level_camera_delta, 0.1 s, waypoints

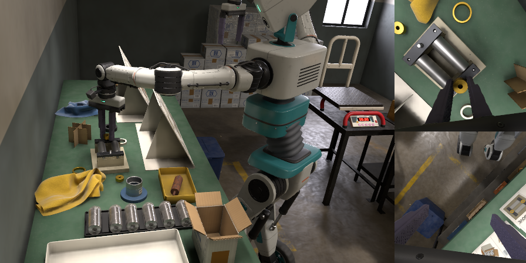R 188 372 1820, 0 100 0, -67 0 -74, 128. L -289 680 1326, 0 100 0, -95 0 32, 28. Base. Camera 769, 4 43 90, 100 -9 0

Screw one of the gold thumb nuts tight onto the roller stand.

L500500500500608500472 B500500500
